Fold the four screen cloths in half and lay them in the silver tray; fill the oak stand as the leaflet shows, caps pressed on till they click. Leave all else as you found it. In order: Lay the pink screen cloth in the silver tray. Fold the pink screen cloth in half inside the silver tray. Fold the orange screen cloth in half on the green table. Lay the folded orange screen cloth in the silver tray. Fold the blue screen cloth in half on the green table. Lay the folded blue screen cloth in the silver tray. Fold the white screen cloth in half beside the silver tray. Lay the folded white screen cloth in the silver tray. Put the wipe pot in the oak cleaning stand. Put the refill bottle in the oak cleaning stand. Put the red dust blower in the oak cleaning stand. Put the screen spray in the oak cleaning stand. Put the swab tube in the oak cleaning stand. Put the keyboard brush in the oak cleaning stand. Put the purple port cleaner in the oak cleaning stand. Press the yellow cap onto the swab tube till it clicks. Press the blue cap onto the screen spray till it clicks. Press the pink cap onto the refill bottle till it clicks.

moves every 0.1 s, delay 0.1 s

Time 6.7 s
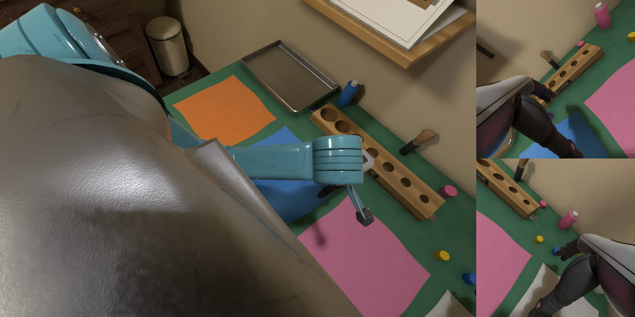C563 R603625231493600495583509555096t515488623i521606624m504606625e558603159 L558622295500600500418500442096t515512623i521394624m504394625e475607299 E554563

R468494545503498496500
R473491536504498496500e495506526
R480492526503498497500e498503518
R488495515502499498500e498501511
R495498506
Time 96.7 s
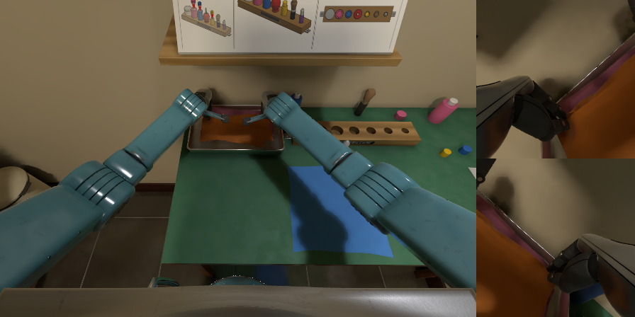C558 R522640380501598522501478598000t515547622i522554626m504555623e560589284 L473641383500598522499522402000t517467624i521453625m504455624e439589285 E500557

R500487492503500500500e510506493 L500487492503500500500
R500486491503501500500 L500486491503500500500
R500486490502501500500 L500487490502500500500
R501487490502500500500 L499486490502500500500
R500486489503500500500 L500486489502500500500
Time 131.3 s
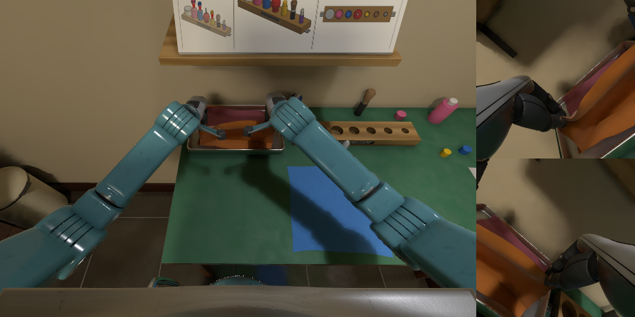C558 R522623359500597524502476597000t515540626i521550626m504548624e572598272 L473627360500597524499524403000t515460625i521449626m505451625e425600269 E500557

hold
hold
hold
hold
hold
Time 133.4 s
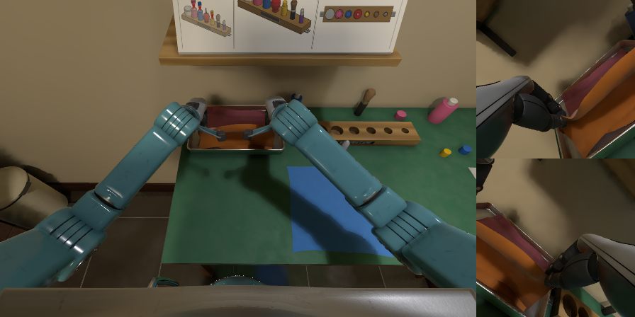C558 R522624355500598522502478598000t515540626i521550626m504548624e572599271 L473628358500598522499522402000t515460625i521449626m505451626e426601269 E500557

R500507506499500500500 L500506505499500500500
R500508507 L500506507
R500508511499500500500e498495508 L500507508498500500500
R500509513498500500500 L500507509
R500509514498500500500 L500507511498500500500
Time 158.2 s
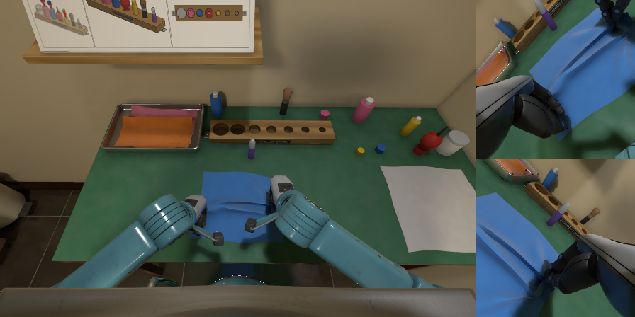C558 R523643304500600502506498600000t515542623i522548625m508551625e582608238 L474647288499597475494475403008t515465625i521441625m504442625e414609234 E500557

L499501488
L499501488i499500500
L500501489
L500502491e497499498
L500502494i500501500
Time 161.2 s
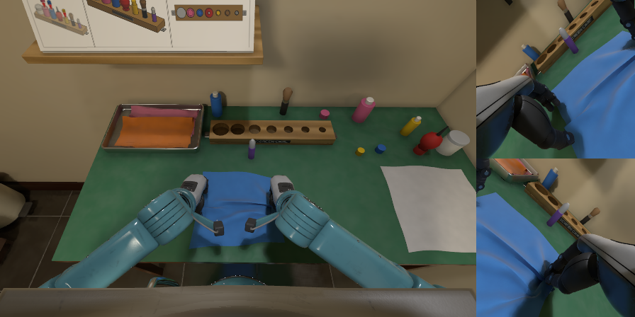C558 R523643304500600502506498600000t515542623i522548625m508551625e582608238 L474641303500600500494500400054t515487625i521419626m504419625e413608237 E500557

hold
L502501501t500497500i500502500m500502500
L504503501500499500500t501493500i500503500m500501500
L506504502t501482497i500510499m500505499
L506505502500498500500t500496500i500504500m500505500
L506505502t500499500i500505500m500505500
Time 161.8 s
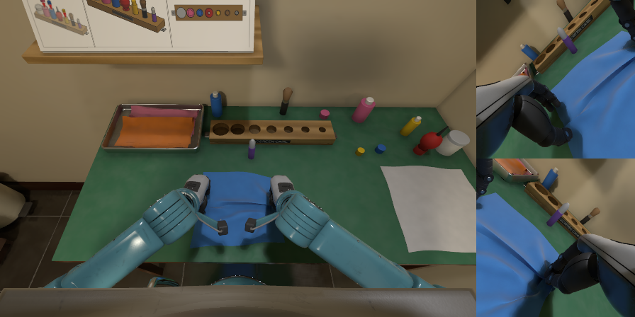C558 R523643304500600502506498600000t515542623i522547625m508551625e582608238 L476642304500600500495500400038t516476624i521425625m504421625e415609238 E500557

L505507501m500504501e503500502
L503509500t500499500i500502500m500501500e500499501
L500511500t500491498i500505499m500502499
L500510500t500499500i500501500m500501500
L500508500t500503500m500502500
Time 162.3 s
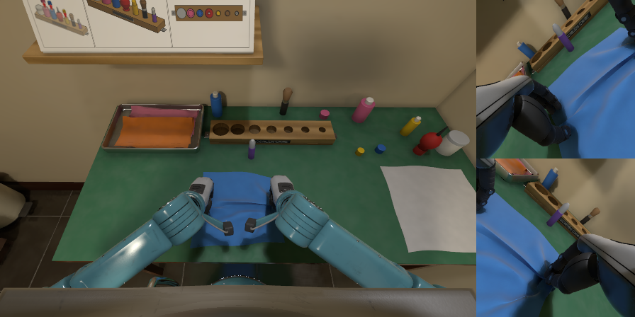C558 R523643304500600502506498600000t515542623i522547625m508551625e582608238 L478647304500600500496500400031t515474623i521429625m504426625e417609238 E500557

L500505500t500505501
hold
L500502499i500498500
Lt500498500i500502500m500502500
Lt500496500i500504500m500504500
hold
Lt500496500i500504500m500505500
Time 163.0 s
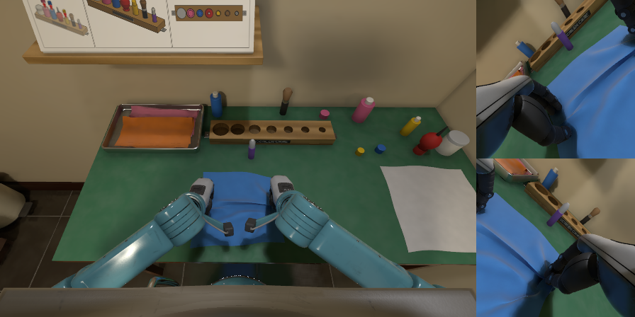C558 R523643304500600502506498600000t515542623i522547625m508551625e582608238 L478648304500600500497500400032t515477624i521431625m504429625e417609238 E500557

Lt500495500i500504500m500505500
Li500504500m500505500
Lt500494500i500504500m500505500
Lt500493500i500504500m500505500
Li500504500m500505500
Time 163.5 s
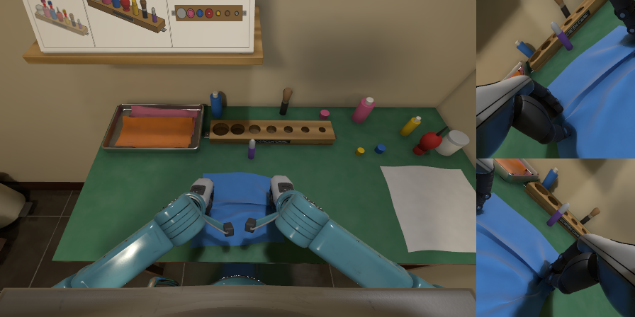C558 R523643304500600502506498600000t515542623i522547625m508551625e582608239 L478648304500600500496500400025t515475625i521437625m504434625e417609238 E500557

Lt500497499i500505500m500506500
Li500505500m500506500
Li500505500m500506500
Li500505500m500506500
Li500505500m500501500
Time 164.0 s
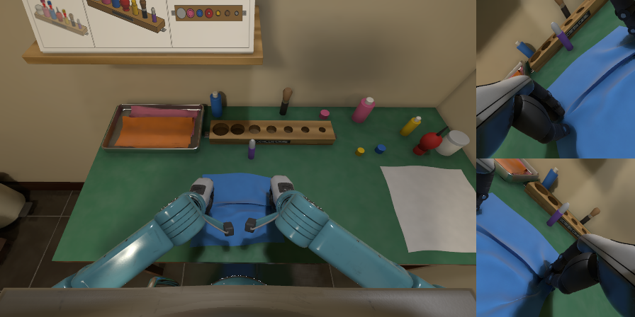C558 R523643304500600502506498600000t515542623i522547625m508551625e582608238 L478648304500600500496500400015t515472624i521444626m504441626e417609238 E500557

Li500506500
Li500506499
Lt500499500m500501500
Lt501485497i499510496m500506498
Lt503473490i498515492m501510495
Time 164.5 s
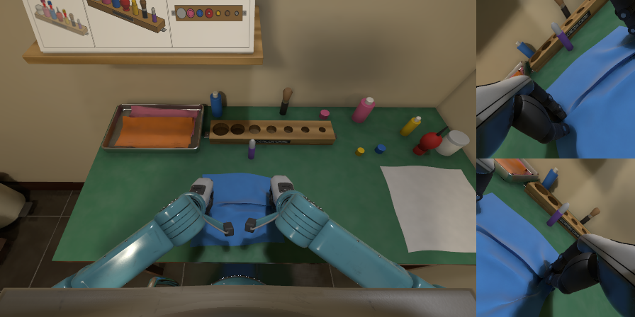C558 R523643304500600502506498600000t515542623i522547625m508551625e582608238 L478648304500600501496501400009t515471624i521452625m504442626e417609238 E500557

Lt504465485i497520489m501513494
Lt504467485i497521489m501511495
hold
Lt505466484i497522488m500508496
Li497522487m500509496
Lt505465484i497523487
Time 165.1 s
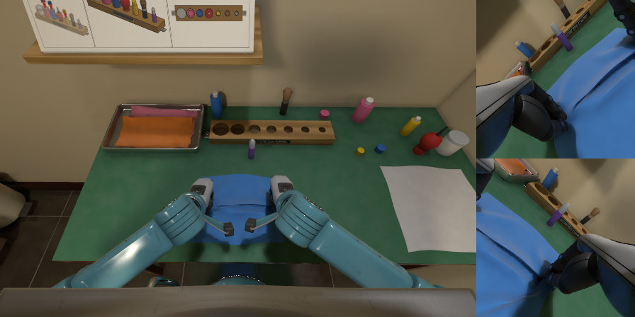C558 R523643304500600502506498600000t515542623i522547625m508551625e582608239 L478648304501600500496500400000t515467624i521453625m504450623e417609238 E500557

L499502500
L499500501m500509496
L499497501t505464483
L499494502
L499492501m501508496
L500491501
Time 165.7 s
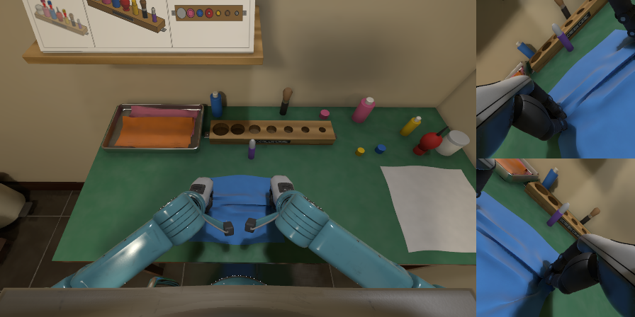C558 R523643304500600502506498600000t515542623i522547625m508551625e582608238 L478646304500600500496500400000t515465624i521453625m504452623e417609238 E500557

L500493501t505465483
L500495501
Lm502508496
L500499500
hold
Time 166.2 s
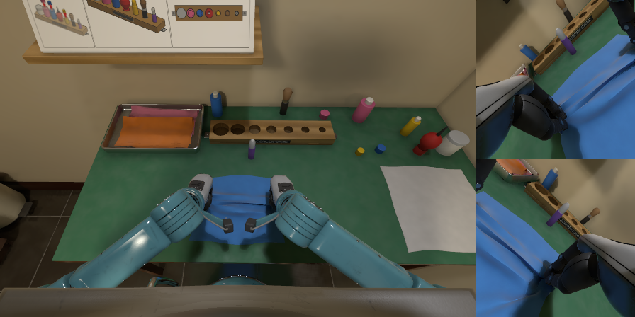C558 R523643304500600502506498600000t515542623i522547625m508551625e582608238 L478643304500600500496500400000t515465624i521453625m505452623e417609239 E500557

hold
Lt504464483
L500500500
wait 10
R500499500 L500499500
R500495500501499500500 L500496501501499500500
R500491501 L500492502502499500500
R500488502502499500500 L500487502503499500500
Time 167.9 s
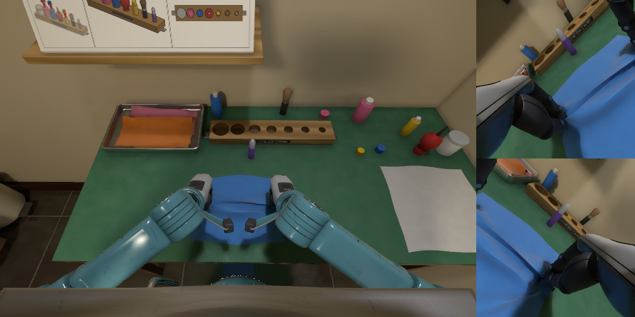C558 R523642304500600502505498600000t515542623i522547625m508551625e583608238 L478642305500600501497501400000t515465624i521452625m508452624e417609239 E500557

R500484502503498500500 L499484502503499500500
R500482502503498499500 L499483503504500500500
R500482502503498500500 L500482504504500501500
R500483502504499500500 L500483504504499501500e500499507
R500483503504499500500 L500484504504499500500e500499506
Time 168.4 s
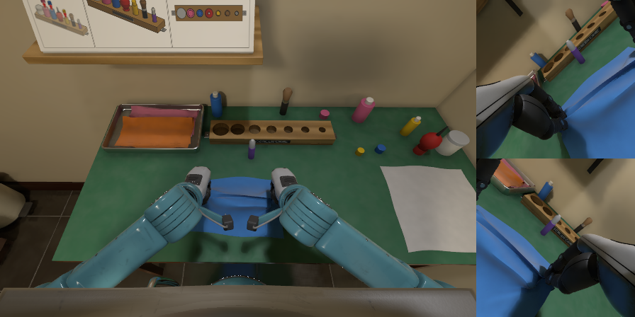C558 R523634305500600507502493600000t515542623i522547625m508551625e583608240 L478634306500600507498507400000t515465624i521452625m508452624e418609240 E500557

R500484504504499500500 L499485504504500500500e500500505
R500485505504500500500 L500485505504500500500e501500505
R500486506504500500500 L500485507505500500500
R500485507505500500500 L500485508505500500500
R500485508505500499500 L499485508505500500500
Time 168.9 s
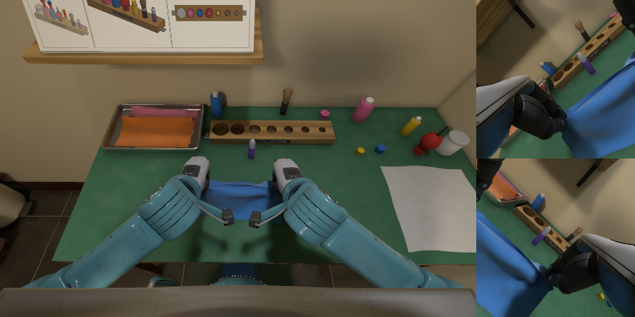C558 R523626308500599515501485599000t515542623i522547624m508551625e583608242 L477626309500599515499515401000t515465624i521452625m508452624e418609243 E500557

R500485509505500499500 L499485509505500500500
R500487508505500500500 L500486509505500500500
R501488508505500500500 L500487508505500500500
R501489507504500500500e502498508 L500489507504500500500
R501491506503500500500 L499491506503500500500
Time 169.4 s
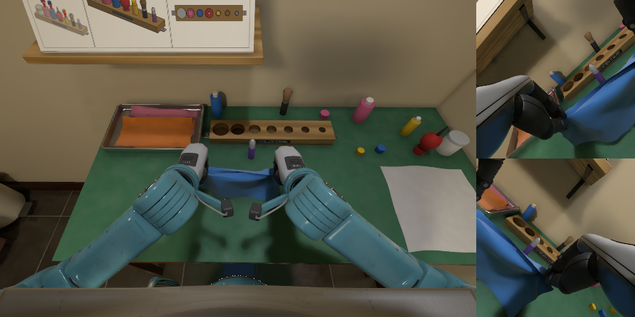C558 R523618312500597524501476597000t515542623i522547624m508551625e582607246 L477618314500597524498524403000t515465624i521452625m508452624e419608246 E500557

R500494505503500500500 L499494505503500500500
R500496504 L500496503
R500498501
hold
hold
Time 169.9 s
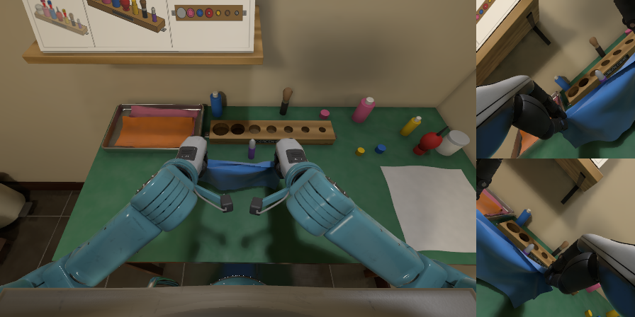C558 R524615315500596528501472596000t515542623i522547624m508551625e583607248 L477615316500596528498528404000t515465624i521452625m508452624e419608248 E500557

hold
hold
hold
hold
hold
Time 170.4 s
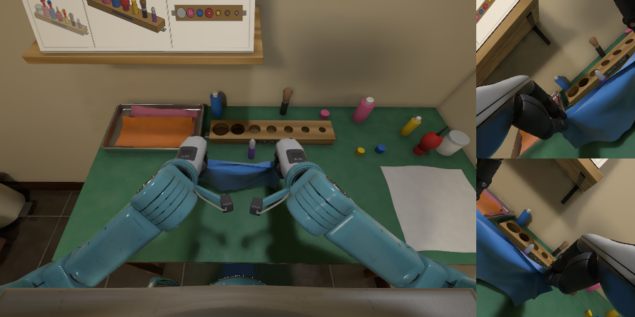C558 R524615315500596528501472596000t515542623i522547624m508551625e583607248 L477615316500596528498528404000t515465624i521452625m508452624e419608248 E500557

hold
hold
hold
hold
hold
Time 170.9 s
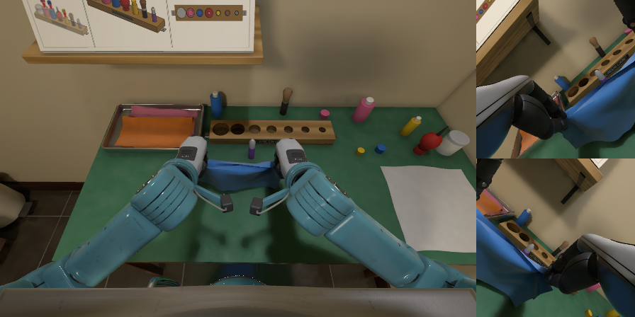C558 R524615315500596528501472596000t515542623i522547624m508551625e583607248 L477615316500596527498527404000t515465624i521452625m508452624e419608248 E500557

hold
hold
hold
hold
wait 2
B500503500
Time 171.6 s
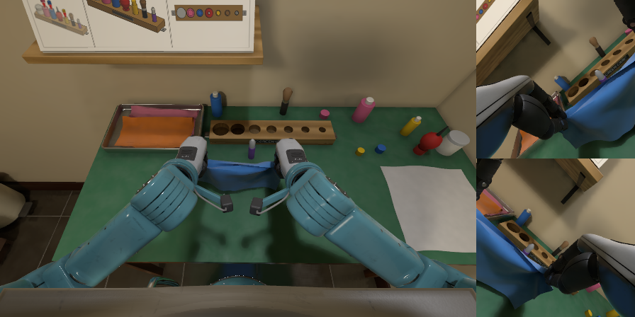C558 R524615315500596528501472596000t515542623i522547624m508551625e583607248 L477615316500596528498528404000t515465624i521452625m508452624e419608248 E500557

B500512500
B501524500
B501536500
B501546500
B501554500
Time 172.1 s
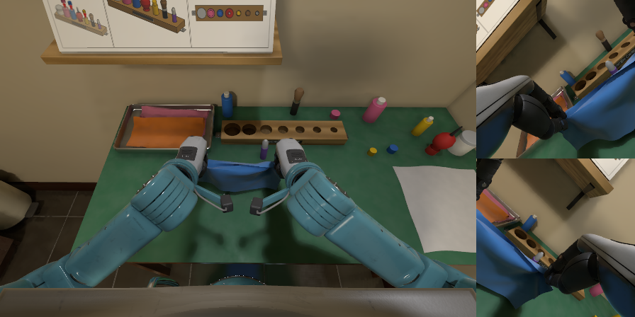C558 R523615315500596528501472596000t515542623i522547624m508551625e585606248 L477615316500596527498527404000t515465624i521452625m508452624e422608248 E500557

B501559500
B501561500
B501562500
B502560499
B502556499
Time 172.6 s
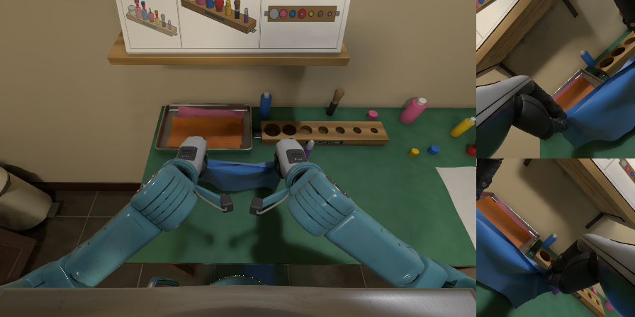C558 R524615315500596528501472596000t515542623i522547624m508551625e586607248 L477615316500596528498528404000t515465624i521452625m508452624e423608248 E500557

L500500501 B501549500
B500541500
B500531500
B501520500
B501508500
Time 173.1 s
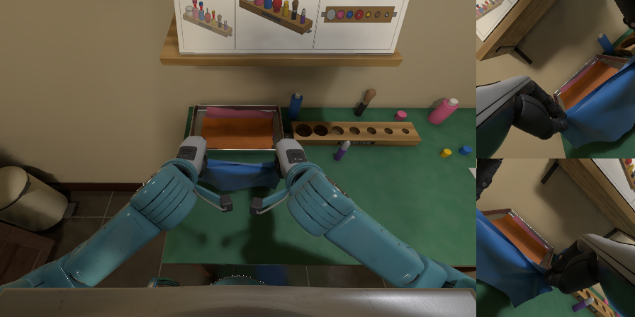C558 R524615315501596528501472596000t515542623i522547624m508551625e584607248 L477615317500596528498528404000t515465624i521452625m508452624e421608248 E500557

hold
R502500500
hold
L499500500
hold
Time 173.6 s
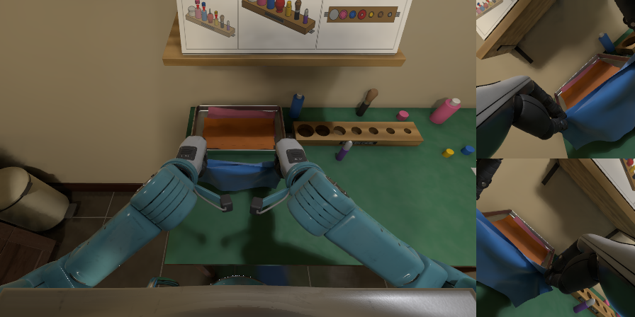C558 R524615315500596528501472596000t515542623i522547624m508551625e583607248 L477615316500596527498527404000t515465624i521452625m508452624e419608248 E500557

hold
hold
hold
hold
hold
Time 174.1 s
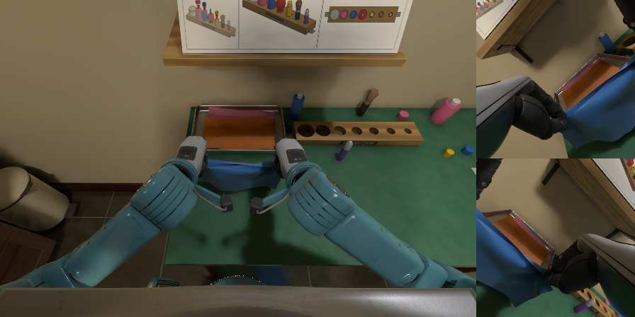C558 R524615315500596528501472596000t515542623i522547624m508551625e583607248 L477615316500596528498527404000t515465624i521452625m508452624e419608248 E500557

hold
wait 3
R499501505 L499502505
R499503511501500500500 L498503511501500500500
R498505516 L497504516
R498506519502500500500 L498506518502500500500
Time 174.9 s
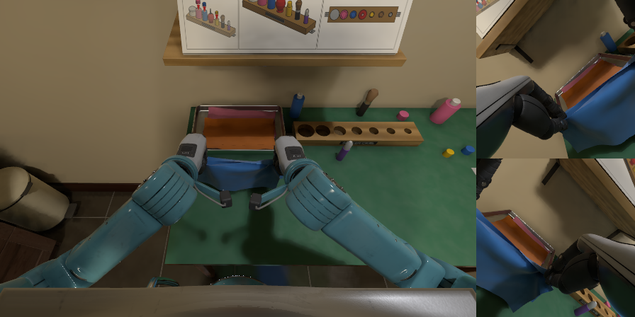C558 R523616318500596528501472596000t515542623i522547624m508551625e582606249 L477616320500596528498528404000t515465624i521452625m508452624e419608248 E500557

R498506521 L497507521502500500500
R497506523502500500500 L496507523502500500500
R497506525502500500500 L497506525502500499500
R498507525502500500500 L497506525502500499500
R499507524502500500500e498496512 L498506524
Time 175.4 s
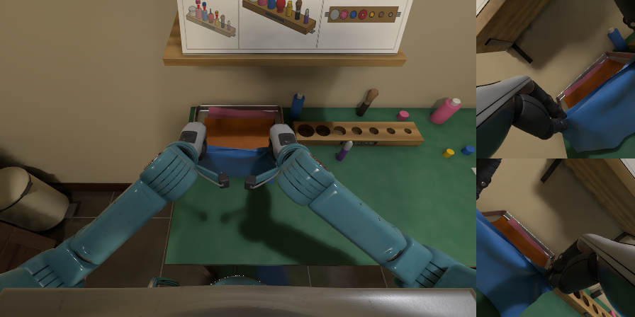C558 R522619330501595531501469595000t515542623i522547624m508551625e580606253 L475619332500595531499531405000t515465624i521452625m508452624e419607252 E500557

R499505523 L499506523501500500500
R500505522 L500505523e502495513
R500505522 L500504522e502495514
R501504522 L500505522
R501505522 L500505522
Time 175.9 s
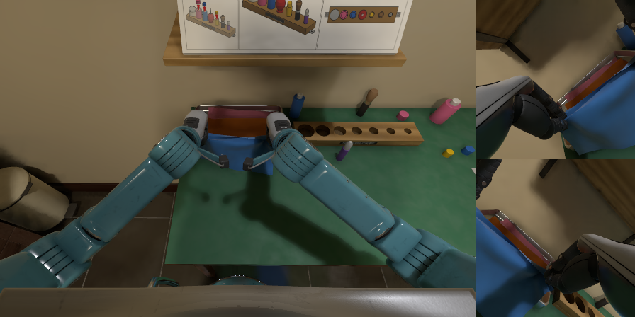C558 R522622342501595532501468595000t515542623i522547624m508551625e578604260 L475622344500595532499532405000t515465624i521452625m508452624e420604259 E500557

R500504522 L500504522500500500500
R500504521499500500500 L500504521499500500500
R501503521 L500503520
R501503520 L500502520
R500502518499500500500 L500502518499500500500
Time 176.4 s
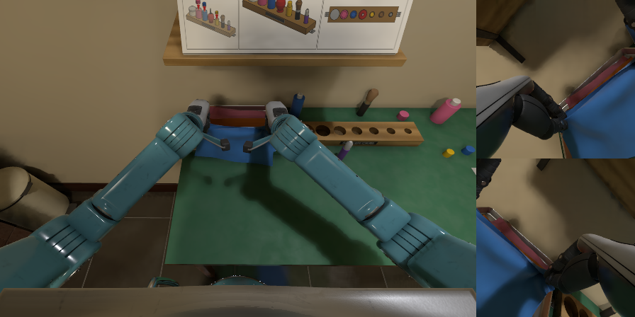C558 R522624354501595531501469595000t515542623i522547624m508551625e575601266 L475624355500595531499531405000t515465624i521452625m508452624e423602266 E500557

R500501517 L500501517
R500501517 L500501517
R500500516499500501500 L500501516499500500500
R501500515e497492512 L500500516
R501500515499500500500 L501500515499500500500
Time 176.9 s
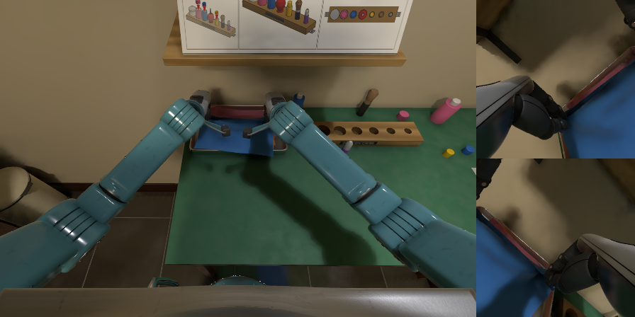C558 R522625363500596529501471596000t515542623i522547624m508551625e571598272 L475625365500596529499529404000t515465624i521452625m508452624e427599272 E500557

R501502513 L500501513499500500500
R500502512499500500500 L500502511499500500500
R500503510498500500500 L500503510499500500500
R500504509 L500504509498500500500
R501507508498500500500 L500506509498500500500
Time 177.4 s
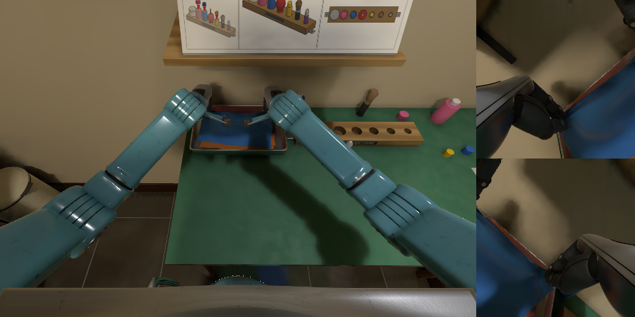C558 R522626369500596526501474596000t515542623i522546624m508551625e569595277 L475626371500596527499527404000t515465624i521452625m508452624e430596277 E500557

R500508508498500500500 L500509508498500500500
R500510507498500500500 L500511507498500500500
R500511506498500500500 L500511506498500500500
R500511507498500500500 L500510506498500500500
R500510507497500500500 L500510506497500500500
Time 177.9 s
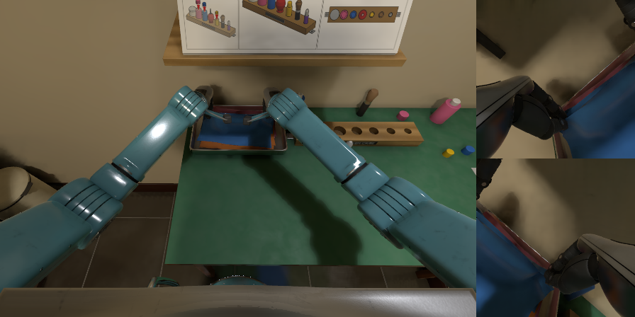C558 R522631373500597523501477597000t515542623i522546624m508551625e566593279 L475631375500597523499523403000t515465624i521452625m508452624e433594280 E500557

R500510506 L500510507
R501510506498500500500 L500510507498500500500
R500509507498500500500 L500510507498500500500
R500509507498500500500 L500509507498500500500
R500510506498500500500 L500509506498500500500
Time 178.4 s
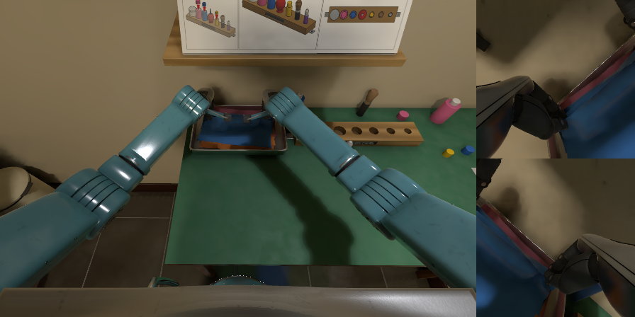C558 R522637377500598518501482598000t515542623i522546624m508551625e563591282 L476637378500598518498518402000t515465624i521452625m508452624e436591283 E500557

R501508505498500500500 L500508505498500500500
R500506504 L500506504
R500504502499500500500 L500504502499500500500
R500502501
hold
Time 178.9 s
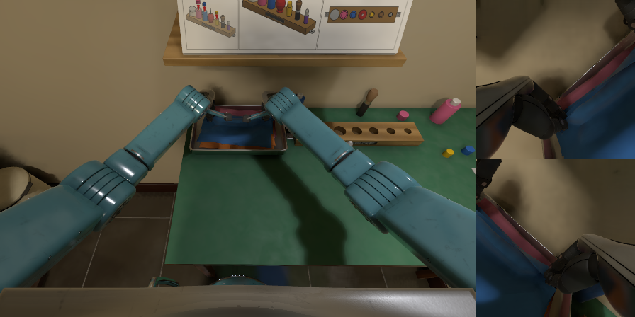C558 R522640379500599515501485599000t515542623i522546624m508551625e560589284 L476640380500599515498515401000t515465624i521452625m508452624e439589285 E500557

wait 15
R500499500
R500497498501500500500 L500497498501500500500
R500494496 L500493496
R500490494502500500500 L499491494501500500500e490504496
R500488493502500500500 L499489493502500500500e489505495
